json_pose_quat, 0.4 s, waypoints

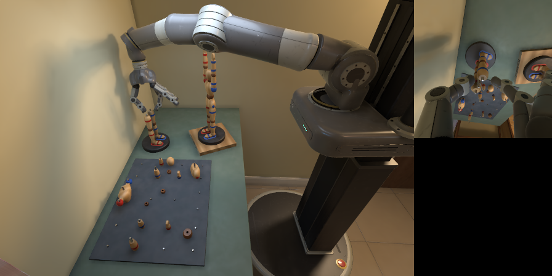R 732 -238 202, -5 17 -98, -97 -22 1, 34, tips 0 -30 176, 30 125 157, 0 28 179, -30 123 158. Base. Camera 432 596 692, 4 -77 -63, -100 -2 -4
{"arm": {"position": [0.732, -0.238, 0.202], "rotation": [0.050, -0.779, 0.621, 0.075], "gripper": 0.034, "thumb": [0.000, -0.030, 0.176], "index": [0.030, 0.125, 0.157], "middle": [0.000, 0.028, 0.179], "ring": [-0.030, 0.123, 0.158]}, "base": [0.000, 0.000, 0.000]}

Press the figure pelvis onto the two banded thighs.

{"arm": {"position": [0.712, -0.215, 0.237], "rotation": [0.046, -0.782, 0.619, 0.067], "gripper": 0.050, "thumb": [0.000, -0.038, 0.176], "index": [0.030, 0.124, 0.157], "middle": [0.000, 0.036, 0.178], "ring": [-0.030, 0.124, 0.157]}}
